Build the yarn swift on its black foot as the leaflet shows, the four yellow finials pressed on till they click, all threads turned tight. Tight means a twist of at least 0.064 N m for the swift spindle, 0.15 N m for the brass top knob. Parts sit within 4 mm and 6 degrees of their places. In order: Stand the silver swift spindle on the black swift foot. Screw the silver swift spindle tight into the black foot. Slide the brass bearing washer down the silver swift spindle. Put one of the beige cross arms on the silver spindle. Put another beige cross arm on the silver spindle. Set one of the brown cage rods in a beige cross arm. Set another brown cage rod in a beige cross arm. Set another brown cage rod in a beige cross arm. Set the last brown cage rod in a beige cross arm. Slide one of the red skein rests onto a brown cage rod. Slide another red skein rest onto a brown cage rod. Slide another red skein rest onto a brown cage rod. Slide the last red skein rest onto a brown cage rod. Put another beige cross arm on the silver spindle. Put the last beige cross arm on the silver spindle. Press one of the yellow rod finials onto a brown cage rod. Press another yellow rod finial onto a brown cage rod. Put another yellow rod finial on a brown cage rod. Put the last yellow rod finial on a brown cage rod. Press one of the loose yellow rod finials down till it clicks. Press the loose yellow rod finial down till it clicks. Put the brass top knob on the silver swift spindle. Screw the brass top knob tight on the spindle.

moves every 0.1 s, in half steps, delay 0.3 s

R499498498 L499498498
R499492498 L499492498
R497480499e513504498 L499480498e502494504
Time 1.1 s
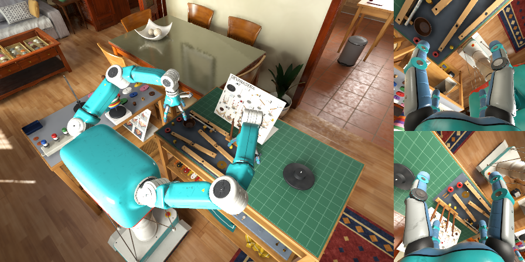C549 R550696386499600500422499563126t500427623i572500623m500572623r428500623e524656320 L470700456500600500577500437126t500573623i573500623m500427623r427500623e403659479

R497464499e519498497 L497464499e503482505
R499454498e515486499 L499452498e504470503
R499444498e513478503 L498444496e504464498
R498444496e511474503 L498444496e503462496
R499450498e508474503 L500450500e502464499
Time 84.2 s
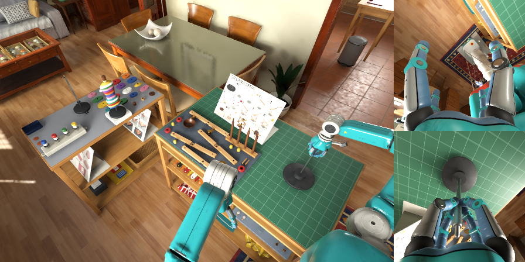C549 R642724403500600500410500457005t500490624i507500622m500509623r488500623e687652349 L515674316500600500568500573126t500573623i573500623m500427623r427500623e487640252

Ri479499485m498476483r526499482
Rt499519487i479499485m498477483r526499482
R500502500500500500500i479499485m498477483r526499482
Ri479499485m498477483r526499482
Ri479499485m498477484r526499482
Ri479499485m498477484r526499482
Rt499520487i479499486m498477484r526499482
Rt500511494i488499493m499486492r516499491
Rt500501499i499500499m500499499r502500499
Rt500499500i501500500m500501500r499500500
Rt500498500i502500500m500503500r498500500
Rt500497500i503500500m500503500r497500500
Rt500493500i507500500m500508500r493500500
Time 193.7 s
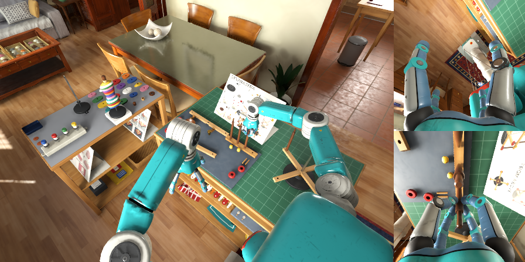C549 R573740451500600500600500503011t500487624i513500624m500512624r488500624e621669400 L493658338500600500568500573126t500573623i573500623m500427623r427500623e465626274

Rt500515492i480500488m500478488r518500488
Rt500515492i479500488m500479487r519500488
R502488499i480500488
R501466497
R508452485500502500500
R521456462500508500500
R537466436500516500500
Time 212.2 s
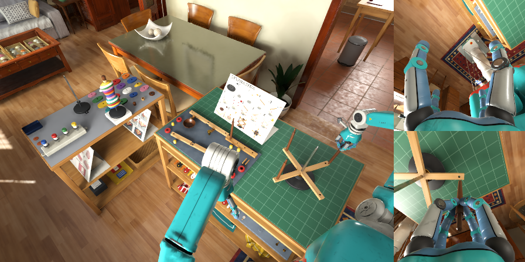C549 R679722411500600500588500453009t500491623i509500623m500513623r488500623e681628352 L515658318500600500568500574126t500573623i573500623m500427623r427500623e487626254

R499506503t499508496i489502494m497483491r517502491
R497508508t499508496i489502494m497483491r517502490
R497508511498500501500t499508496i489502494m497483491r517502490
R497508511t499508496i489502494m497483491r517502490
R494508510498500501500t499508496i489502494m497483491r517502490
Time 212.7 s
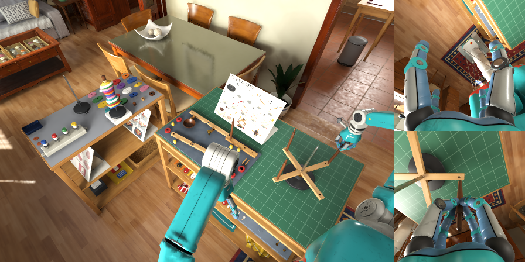C549 R679722411500600500588500453009t500491623i510500622m500513623r488500623e681628352 L515658317500600500568500574126t500573623i573500623m500427623r427500623e487626254

R496506509t499508496i489502494m497483491r517502490
R498506505t499508496i489502494m497483491r517502490
Rt499508496i489502494m497483491r517502490
R502504499t499508496i489502494m497483491r517502490
R501506497t499508496i489502494m497483491r517502490
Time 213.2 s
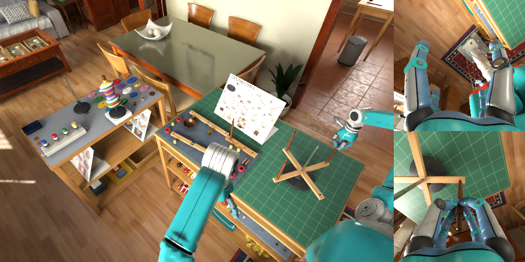C549 R678724414500600498588500453009t500491623i510500622m500513623r488500623e681632354 L515658318500600500568500574126t500573623i573500623m500427623r427500623e487626253

R501508497t499508496i489502494m497483491r517502490
R502506499t499508496i489502494m497483491r517502490
R502506499t499508496i489502494m497483491r517502490
R500508500t499508496i489502494m497483491r517502490
R500512500t499508496i489502494m497483491r517502490
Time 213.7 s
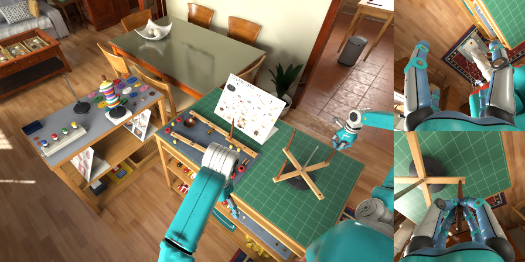C549 R678725414500600498588500453009t500491623i510500622m500513623r488500623e681632355 L515658318500600500568500574126t500573623i573500623m500427623r427500623e487626254

R502514499t499508496i489502494m497483491r517502490
R502516499t499508496i489502494m497483491r517502490
R500516500t499508496i489502494m497483491r517502490
R499512498t499508496i489502494m497483491r517502490
Rt499508496i489502494m497483491r517502490
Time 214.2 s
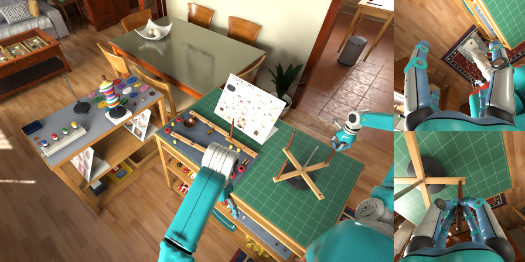C549 R678728414500600498588499453009t500491623i510500622m500513623r488500623e681634356 L515658318500600500568500574126t500573623i573500623m500427623r427500623e487626254

R502502499t499508496i489502494m497483491r517502490
Rt499508496i489502494m497483491r517502490
Rt499508496i489502495m497483491r517502490
Rt499508496i489502495m497483491r517502490
Rt499508496i489502494m497483491r517502490
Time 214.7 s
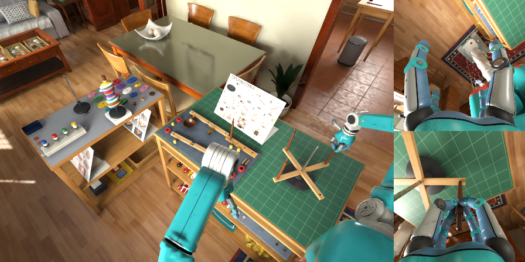C549 R678729414500600498588499453009t500491623i510500622m500513623r488500623e681635356 L515658318500600500568500574126t500573623i573500623m500427623r427500623e487626254

Rt499508496i489502494m497483491r517502490
Rt499506497i492501496m498488494r513501493
Rt500502499i498500499m499496498r504500498
Rt500499500i501500500m500501500r499500500
Rt500498500i502500500m500502500r498500500
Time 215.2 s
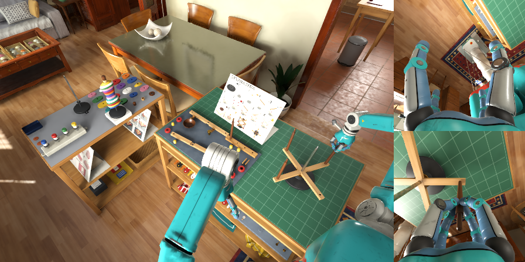C549 R678729414500600498588499453009t500491623i510500623m500513623r488500623e681635356 L515658318500600500568500574126t500573623i573500623m500427623r427500623e487626254

Rt500498500i502500500
hold
hold
Rt500498500
R501504497m500498500r502500500
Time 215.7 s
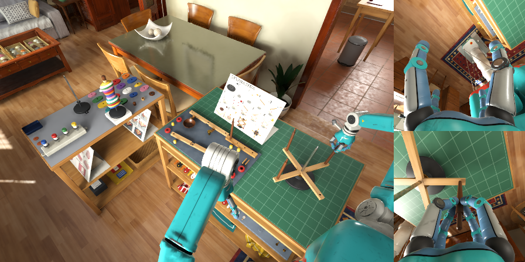C549 R678729414500600498588500453014t500489624i512500623m500516624r485500623e681635356 L515658318500600500568500574126t500573623i573500623m500427623r427500623e487626254

Rm500497500
Rr501500500
hold
hold
Rm500499499
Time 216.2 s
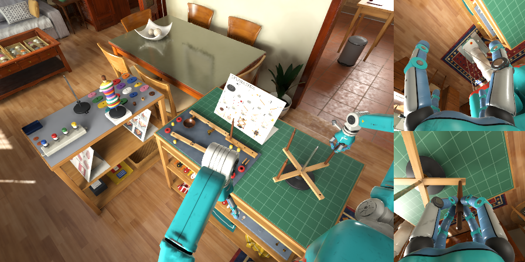C549 R678730414500600498588499453014t500487624i513500623m500514624r486500624e681635356 L515658318500600500568500574126t500573623i573500623m500427623r427500623e487626254

hold
hold
Rt500496500i505500500m500504500r496500500
Rt500490500i511500500m500512500r490500500
Rm500510500
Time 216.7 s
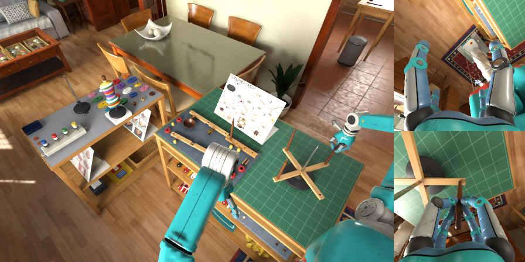C549 R678730414500600498588499453013t500487624i513500623m500513623r486500624e681635356 L515658318500600500568500574126t500573623i573500623m500427623r427500623e487626254

R500502500t500494499
hold
hold
R502496499
R502474499
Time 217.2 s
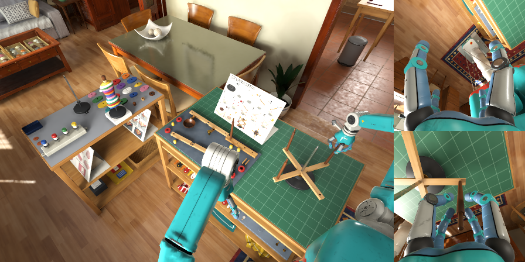C549 R678730414500600498588499453033t500477623i523500623m500523623r477500624e681635356 L515658318500600500568500574126t500573623i573500623m500427623r427500623e487626254

R501448497
R501430497
R495428498500496500500
R471444506500486500500
R451466510500478500500
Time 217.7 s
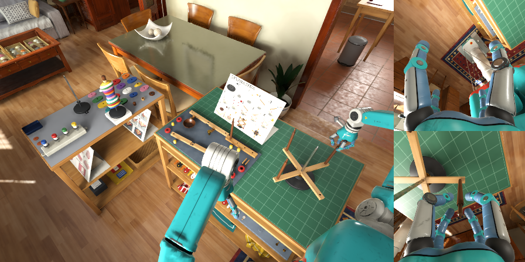C549 R678722414500600498588499453034t500477623i524500623m500524623r476500624e681632354 L515658318500600500568500574126t500573623i573500623m500427623r427500623e487626254

R446486510500476500500
R454498508500478500500
R475502504
R494502501
hold
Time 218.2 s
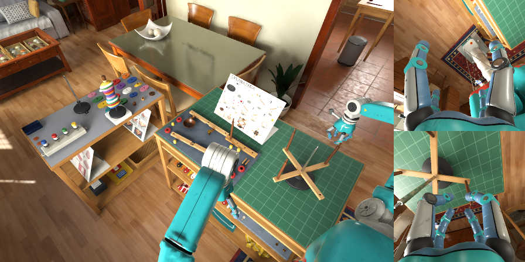C549 R667711416500600499595500468034t500477623i524500623m500524623r476500624e681627352 L515658318500600500568500574126t500573623i573500623m500427623r427500623e487626254

hold
B501500500
B508500500
B520500499
B532500499
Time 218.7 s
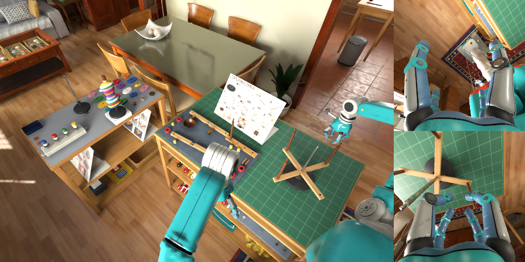C549 R665711417500600499596500470034t500477623i524500623m500524623r476500624e680628353 L515658318500600500568500574126t500573623i573500623m500427623r427500623e487626254

B543500498
B552500497
B559500495
B561499494
B561499494
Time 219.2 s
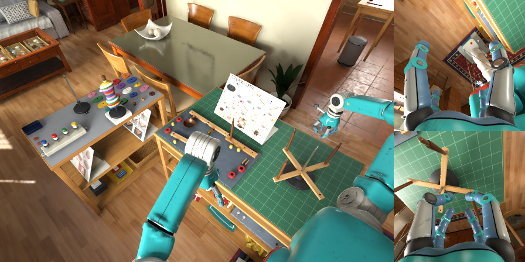C549 R653711427500600499596500470034t500477623i524500623m500524623r476500624e670628362 L503658328500600501568500574126t500573623i573500623m500427623r427500623e477626263

B559499496
B552499497
B542499498
B532498500
B518498502
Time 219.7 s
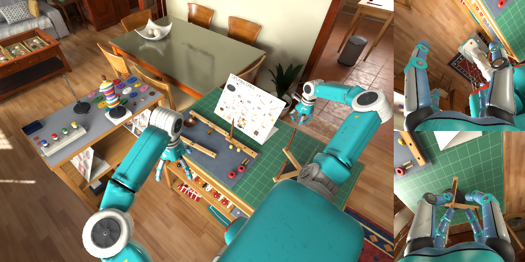C549 R631711448500600498595499469034t500477623i524500623m500524623r476500624e648628382 L479658352500600500569500573126t500573623i573500623m500427623r427500623e453626285

hold
hold
hold
hold
hold
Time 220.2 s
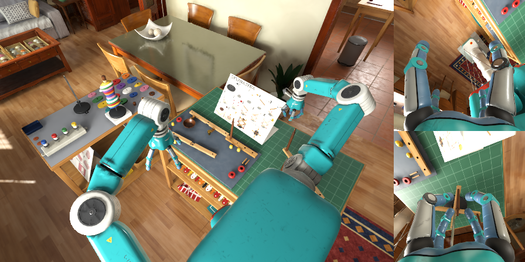C549 R625711455500600499595500468034t500477623i524500623m500524623r476500624e638628391 L472658359500600500569500572126t500573623i573500623m500427623r427500623e443626296

hold
hold
hold
hold
hold
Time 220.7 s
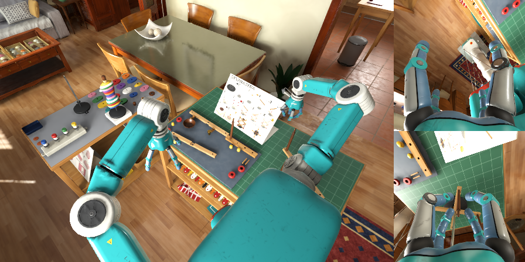C549 R624711456500600499595500469034t500477623i524500623m500524623r476500624e638628392 L471658359500600500569500573126t500573623i573500623m500427623r427500623e443626295

R475504504500488500500 B500500500
R448508509500476500500
R422512515500466500500
R403516521500456500500
R390516523503450501500
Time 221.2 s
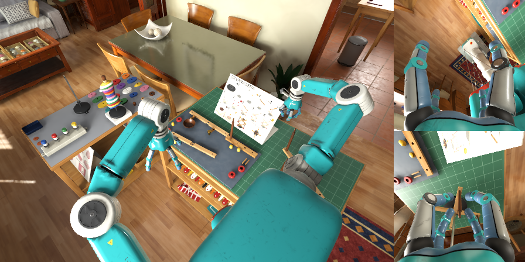C549 R620711456500600498597500475034t500477623i524500623m500524623r476500624e638629392 L472658359500600500569500573126t500573623i573500623m500427623r427500623e443626295

R384516524503446501500
R381516523500446500500
R382516525500446500500
R382516525503446501500
R381516523503446501500
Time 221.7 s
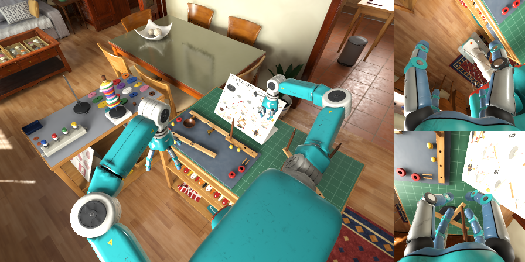C549 R592715462500600499598500519034t500477623i524500623m500524623r476500624e633643403 L472658359500600500569500573126t500573623i573500623m500427623r427500623e443626295

R388516522500450500500
R397520519500454500500
R430530513503468501500
R465538507503482501500
R489528501
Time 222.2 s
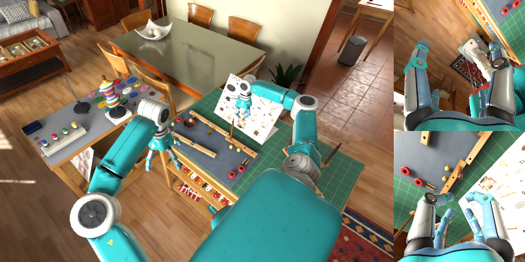C549 R560719468500600499577500564034t500477623i524500623m500524623r476500624e613661416 L471658359500600501569500573126t500573623i573500623m500427623r427500623e443626295

hold
hold
hold
hold
hold
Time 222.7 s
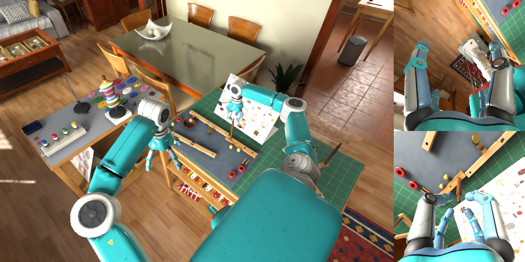C549 R552725470500600500569500573034t500477623i524500623m500524623r476500624e604666419 L471658359500600500569500573126t500573623i573500623m500427623r427500623e443626295

R502520499
R501538497
R503544496
R504540498
R502536499
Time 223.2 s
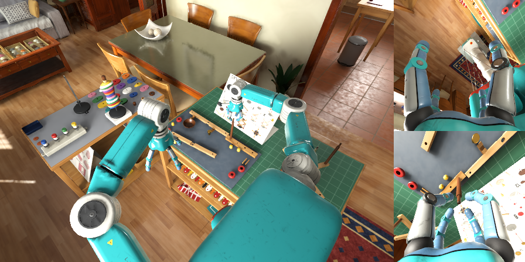C549 R552728470500600500569500573034t500477623i524500623m500524623r476500624e604667419 L471658359500600500569500573126t500573623i573500623m500427623r427500623e443626295

R501530497
R502524499
R502520499
R501516497
R501510497
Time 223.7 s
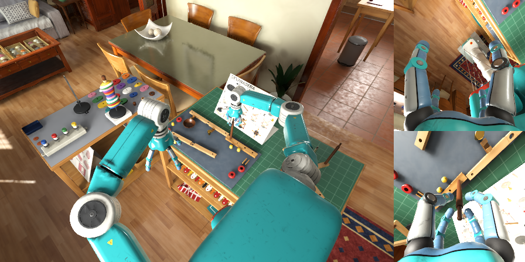C549 R553738469500600500569500573034t500477623i524500623m500524623r476500624e603672418 L471658359500600500569500573126t500573623i573500623m500427623r427500623e443626295

hold
hold
hold
Rt500504500i494500499m500495500r506500499
Ri494500499
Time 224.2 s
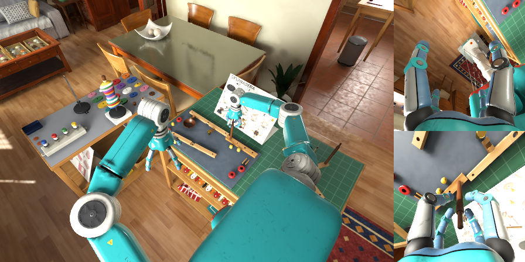C549 R552740469500600500569500573034t500477623i524500623m500524623r476500624e602673418 L471658359500600500569500573126t500573623i573500623m500427623r427500623e443626295

Rt500504500i495500500m500495500r506500500
Rt500504500i496500500m500495500r505500500
Rt500504500i496500500m500495500r505500500
Rt500504500i495500500m500495500r505500500
Rt500504500i495500500m500495500r505500500
